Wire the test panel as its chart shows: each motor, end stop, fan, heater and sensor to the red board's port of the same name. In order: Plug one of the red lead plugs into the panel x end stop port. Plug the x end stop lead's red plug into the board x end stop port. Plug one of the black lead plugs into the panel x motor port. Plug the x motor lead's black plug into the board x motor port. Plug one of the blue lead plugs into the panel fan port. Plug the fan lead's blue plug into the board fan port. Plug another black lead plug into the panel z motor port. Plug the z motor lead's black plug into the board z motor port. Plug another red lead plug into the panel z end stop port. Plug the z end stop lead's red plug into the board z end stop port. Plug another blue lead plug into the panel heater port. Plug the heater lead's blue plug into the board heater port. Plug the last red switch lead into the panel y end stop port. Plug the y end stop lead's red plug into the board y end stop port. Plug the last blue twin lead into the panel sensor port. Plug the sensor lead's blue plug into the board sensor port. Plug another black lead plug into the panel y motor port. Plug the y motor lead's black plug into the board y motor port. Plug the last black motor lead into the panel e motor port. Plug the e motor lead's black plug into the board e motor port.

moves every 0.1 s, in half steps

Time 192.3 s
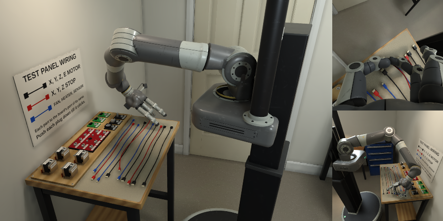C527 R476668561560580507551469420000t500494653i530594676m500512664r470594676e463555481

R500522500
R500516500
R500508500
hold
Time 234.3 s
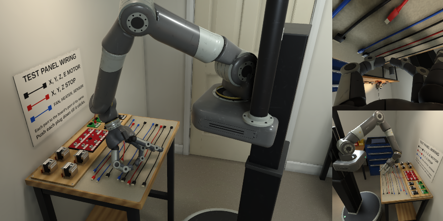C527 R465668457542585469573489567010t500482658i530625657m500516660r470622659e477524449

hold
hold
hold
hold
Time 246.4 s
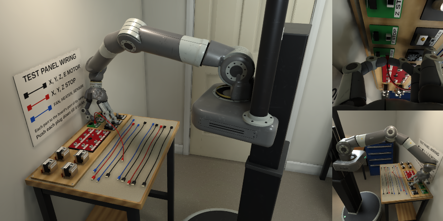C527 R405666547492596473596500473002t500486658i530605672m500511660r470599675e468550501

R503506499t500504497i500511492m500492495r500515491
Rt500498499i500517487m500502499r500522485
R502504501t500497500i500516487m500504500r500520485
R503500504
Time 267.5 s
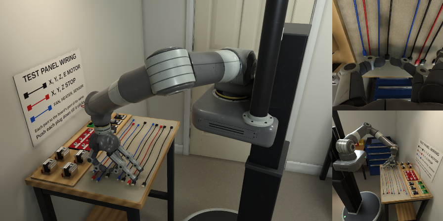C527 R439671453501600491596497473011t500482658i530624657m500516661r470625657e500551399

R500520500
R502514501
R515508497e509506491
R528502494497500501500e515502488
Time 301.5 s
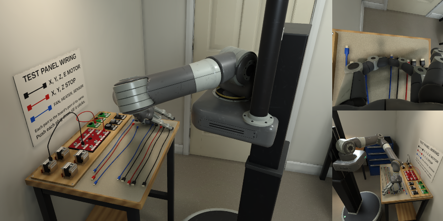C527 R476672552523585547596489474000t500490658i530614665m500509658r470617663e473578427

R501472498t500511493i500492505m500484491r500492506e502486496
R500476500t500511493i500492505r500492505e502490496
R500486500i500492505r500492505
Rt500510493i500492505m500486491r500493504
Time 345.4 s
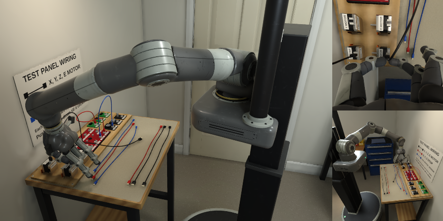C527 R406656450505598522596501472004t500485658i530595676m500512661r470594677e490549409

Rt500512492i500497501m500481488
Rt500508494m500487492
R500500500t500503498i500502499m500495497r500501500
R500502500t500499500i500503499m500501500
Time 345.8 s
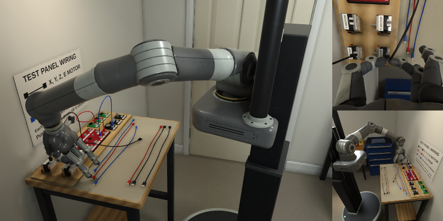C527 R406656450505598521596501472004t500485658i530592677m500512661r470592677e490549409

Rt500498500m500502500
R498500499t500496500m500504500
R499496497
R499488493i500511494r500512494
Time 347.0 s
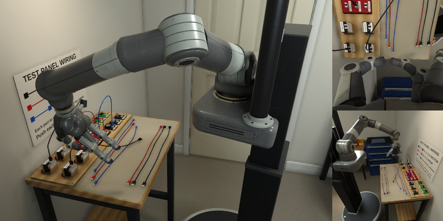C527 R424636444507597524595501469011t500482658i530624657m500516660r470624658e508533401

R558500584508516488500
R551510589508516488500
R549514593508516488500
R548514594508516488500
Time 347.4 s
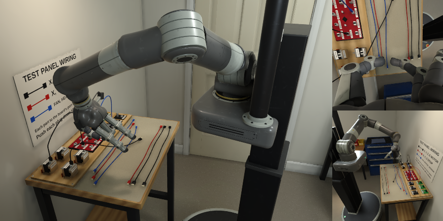C527 R437637463517595527591496458011t500482658i530625657m500516660r470624657e506532403

R548512594508516488500
R547514592508514488500
R546520589509514491500e467530512
R546526589509516491500
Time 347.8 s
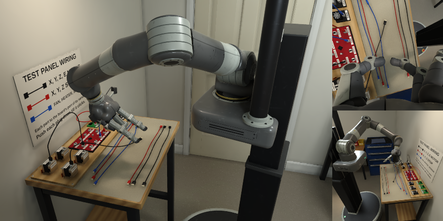C527 R447641484528591530585492447011t500482658i530625657m500516660r470624657e499536407

R542540585509516491500
R538554578509514491500
R536566570509514491500
R532570564507514490500
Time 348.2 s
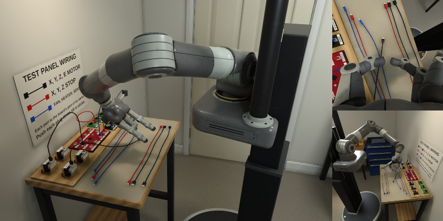C527 R456650499537588532578490438011t500482658i530625657m500516660r470624657e488547412

R528562555505508494500
R523550543
R518532527
R510518516499500502500
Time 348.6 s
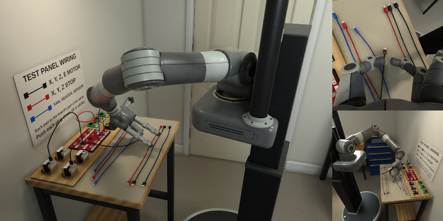C527 R462663511542585532574488434011t500482658i530625657m500516660r470624657e482556417

R503508508
hold
hold
hold
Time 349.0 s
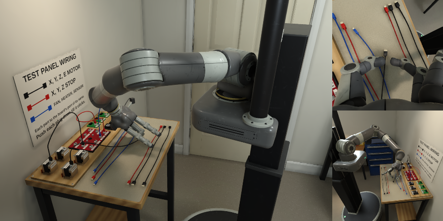C527 R462664511541585532574489434011t500482658i530625657m500516660r470624657e481556418

R500500500
R504510505
R511528514500502500500
R513538518
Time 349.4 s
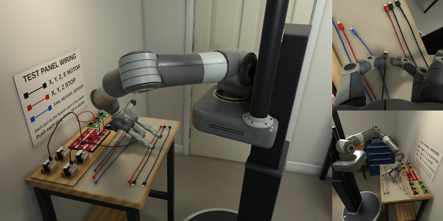C527 R464668513542585531574489433011t500482658i530625657m500516660r470624657e480558419

R509534514500502500500
R506524505
R502516501
R500510500
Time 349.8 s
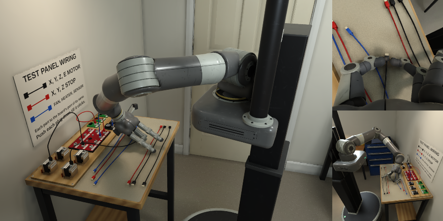C527 R465673515542585531573489433011t500482658i530625657m500516660r470624657e478562421

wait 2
Rt500499500
Rt500500501
Rt500504500m500495500
R500502500
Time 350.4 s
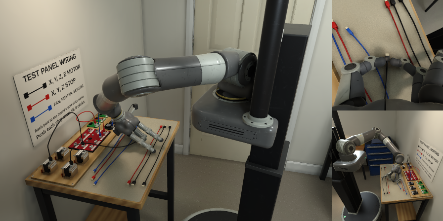C527 R465673515541585531573489433008t500483658i530625657m500514660r470624657e478562420

Rt500505500
Rm500495500
Rt500501499i500499501m500497498r500499501
Rt500501499i500496503m500496498r500494505
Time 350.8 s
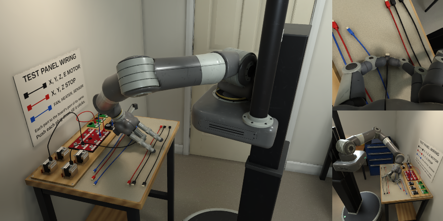C527 R464673515541585531573489433005t500484658i530624657m500513661r470624658e478562421

Rt500502499i500495505m500496498r500493506
Rt500502499i500495504r500492506
Ri500493505r500492506
hold
Ri500494505r500493505
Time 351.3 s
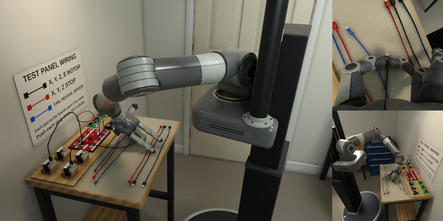C527 R465673515542585531573489433005t500484658i530616664m500512660r470618663e478562421

R503498499t500506497i500496503m500492495
R503490499t500510495i500494504m500486492r500492506
R500480500t500512493m500481488r500492505e507496490
R499472502t500509495i500492505m500486492r500492505
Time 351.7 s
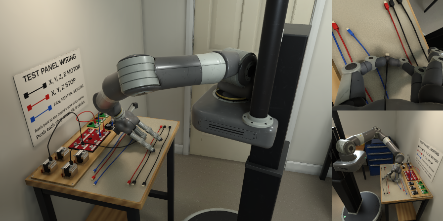C527 R465671514542585531573488433005t500484658i530609669m500512660r470610668e479561420

R500474500t500506496i500492505m500490495r500492505
R500480500i500492505r500492505
R500488500i500494503r500492505
Rr500493503
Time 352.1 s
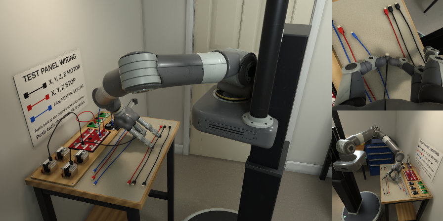C527 R465666515542585531573489433005t500484658i530601674m500512660r470601674e480558419

hold
Ri500497501r500497501
hold
R495490497i500496501r500498501
R486474493
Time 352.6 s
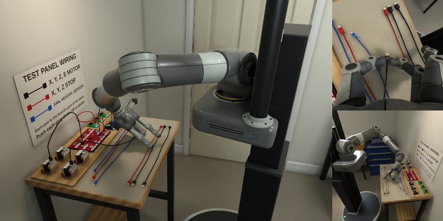C527 R464666514542585531573489433005t500484658i530595676m500512660r470596676e480558419

R474452484
R464432477
R457420474494498504500t500507496
R457416474485492508500t500508495i500501500m500488493
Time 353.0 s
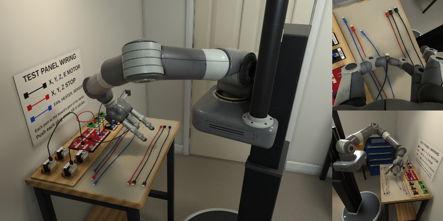C527 R457652510540586530574489434005t500484658i530594676m500512660r470595676e483549418

R456414475479490514500t500509495m500486492
R458414476477490515500t500510494m500484491
R456416475477488515500t500511493m500482489
R454416476476488517500t500512492m500481488
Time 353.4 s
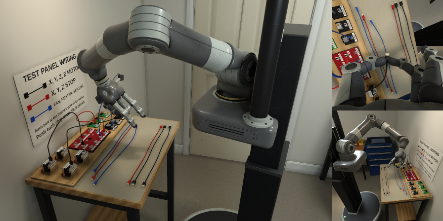C527 R447633504528594518581487443004t500484659i530595676m500512660r470595676e488529423

R446426479475490514500
R432440488475490514500
R415462495476488517500e481476560
R407484502476488517500
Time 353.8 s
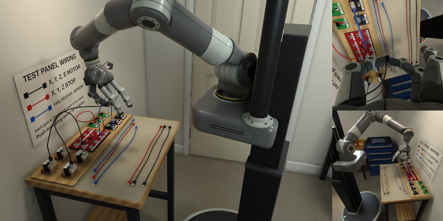C527 R432620500516599502587488452004t500484659i530595676m500512660r470595676e488518434

R402496506476488517500
R401500510474490516500
R402504510474490516500
R402510510475488518500
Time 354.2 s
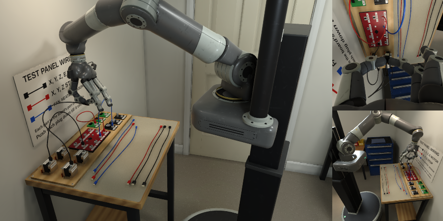C527 R410619502505599485592489462004t500484659i530595676m500512660r470595676e479521452

R418534507475488518500
R439566505475490518500
R462588503479492514500
R484600501486494511500
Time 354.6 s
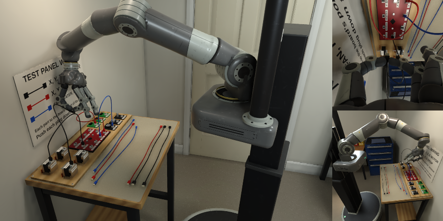C527 R396631503496595469596494472004t500484659i530595676m500512660r470595676e471530467

R493604496492498507500e475558510
R495604493
R495590488501500503500
R494568481
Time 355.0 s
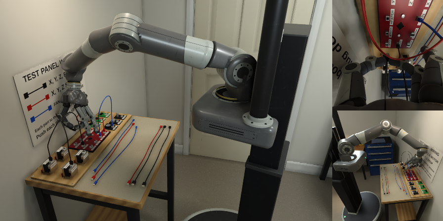C527 R394652501494594465596496473004t500484659i530595676m500512660r470595676e466543469

R495544479
R496528482
R498516490t500509495i500499501m500486492r500499500
Rt500507496i500498501m500490495
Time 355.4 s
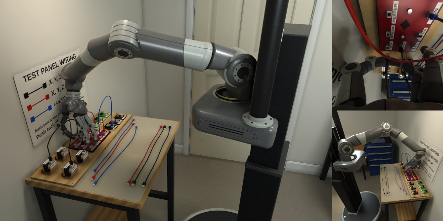C527 R393659498494594466596497473004t500484659i530595676m500512660r470594676e465547467

Ri500499501
Rt500508496m500488494r500501500
Rt500509495i500501500m500486492
R502508501497500501500t500511493m500484490
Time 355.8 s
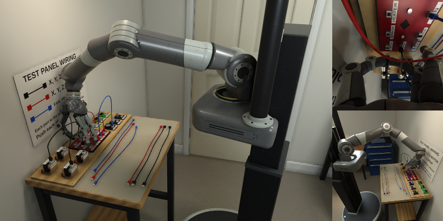C527 R393659498494594466596497473004t500484659i530594677m500512661r470595676e465547467

R503518504495498502500t500512493m500482489
R502524505t500513492m500480488
R500522504i500500499
R501516503
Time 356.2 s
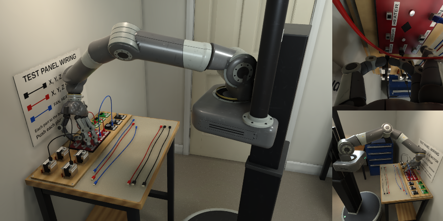C527 R393662498494593463596496474004t500484659i530595677m500512661r470595676e464549469

hold
hold
hold
R500516500
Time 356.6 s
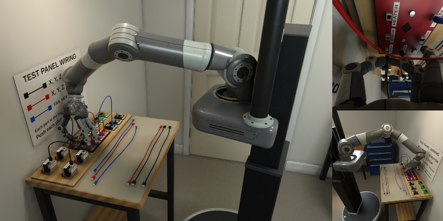C527 R393662498494593463596496474004t500484659i530595676m500512661r470595676e464549469

R498524499
R499524502
hold
R503516508503500504500
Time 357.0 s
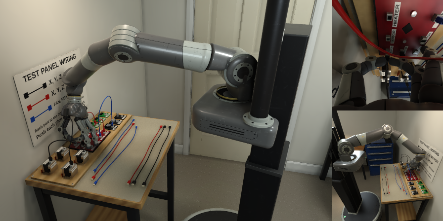C527 R393664498494593463596496474004t500484659i530595676m500512660r470595676e464551470

R506514514505500507500
R508512520507502508500
R509512522505502507500
R503512515
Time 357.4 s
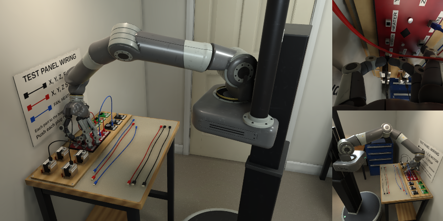C527 R394664500491594467596500472004t500484659i530595676m500512660r470595676e465549467

hold
hold
hold
R501502503496500503500
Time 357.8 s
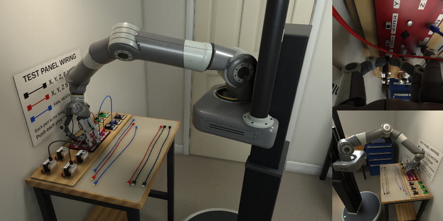C527 R394664501491594467596500472004t500484659i530595676m500512660r470595676e465549468

R499492502489500503500
R496488498479498502500
R496484495473498500500
R496484495473500500500
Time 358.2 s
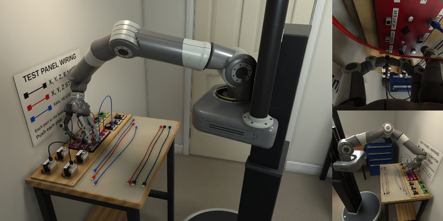C527 R394661500491589455596496472004t500484659i530595676m500512661r470595676e465548476

R496486494478500500500
R498490495487498500500
Rt500510494i500498501m500484491r500499500
R500500500t500507496m500490495
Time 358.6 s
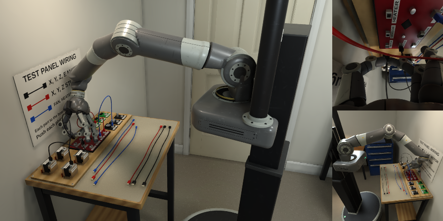C527 R393658499491584446596493474004t500484659i530595676m500512661r470594676e465549482

hold
hold
R499508502500502500500r500501500
R501520503
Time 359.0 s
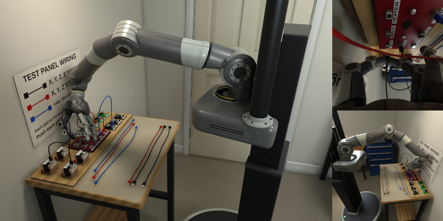C527 R393659499491584446596493473004t500484659i530594676m500512661r470594676e465550483

R501524503
R500518500
R501514498t500508495i500501500m500488493
Rt500510494m500486492
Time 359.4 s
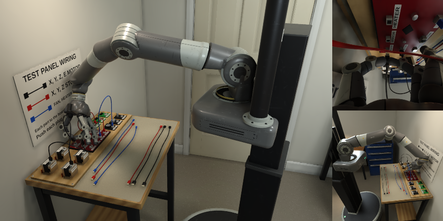C527 R393662499491584446596493473004t500484659i530594676m500512661r470595676e464552483

Rt500511493m500484491
Rt500512492m500483489
Rt500514491m500480487
R500500500
R500488500
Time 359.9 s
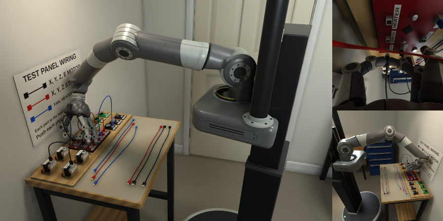C527 R393662499491584446596492473004t500484659i530595676m500512661r470595676e464552484

R501488498
R501494498
Rt500510494i500499500m500485492r500499500
Rt500507496m500490495
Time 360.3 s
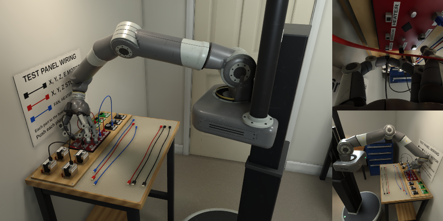C527 R393660499491584446596493473004t500484659i530594676m500512661r470594677e464550483

hold
R500504504496502503500
R503510511492502503500r500501500
R505512512490500502500t500508495i500501500m500489494
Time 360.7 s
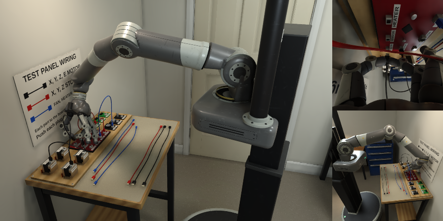C527 R393661500489582444596493472004t500484659i530594676m500512661r470594676e464551485

R503514508495500502500
R501512503t500509494m500487492
R499508497t500510493m500485491
R499508493t500511493m500483490
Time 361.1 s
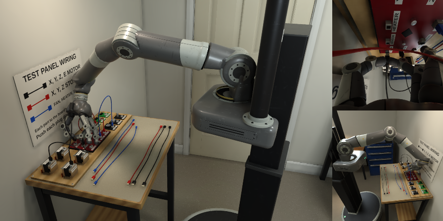C527 R394662501489581442596493472004t500484659i530595676m500512661r470594676e464553487

R497508489t500513492m500482489
Rt500514491m500480487
hold
hold
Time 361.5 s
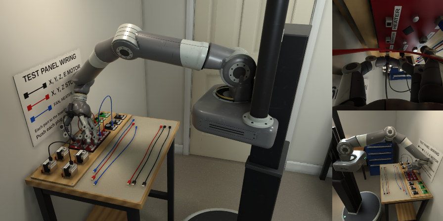C527 R393662500489581442596493472004t500484659i530595676m500512661r470594676e464553487

R499512497
R498516495
hold
hold
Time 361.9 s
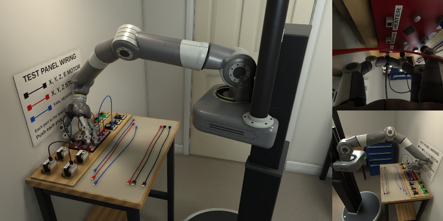C527 R393663499489581442596493472004t500484659i530595676m500512661r470594676e464553487

R501512498
hold
R501512498499500502500
R501508503489502503500
R503504508479502505500
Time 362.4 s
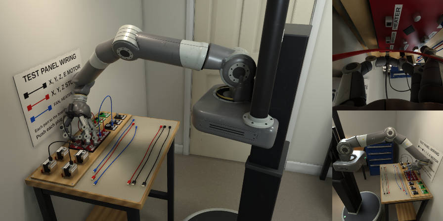C527 R393662499489578438596491472004t500484659i530595676m500512661r470594677e464554489

R503504511476502508500
R503506508476502508500
R501506503484502505500
hold
